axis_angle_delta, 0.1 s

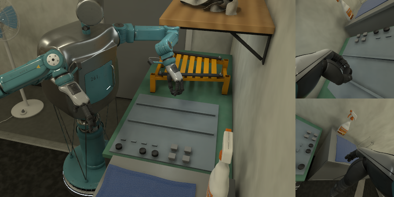R 401 -340 263, 0 0 -100, 98 -21 0, 96, tips 15 -12 123, 21 106 124, 4 106 125. L 505 152 146, 0 -1 -100, -95 30 -1, 20, tips 15 -29 124, 25 -64 126, 6 -64 125. Base. Camera 1017 -815 852, -47 68 -57, 82 57 -1

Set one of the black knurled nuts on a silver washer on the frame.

right position: 0.0 0.0 0.0; rotation: -0.97 -0.06 -0.24 0.1; index: 0.0 0.0 0.0
left position: 0.4 5.5 1.1; rotation: 0.05 0.03 1.00 5.0; gripper: 0.5; thumb: 0.3 -2.3 -0.8; index: -0.2 1.4 -0.5; middle: 0.0 1.1 -0.4
base: 0.0 0.0 0.0
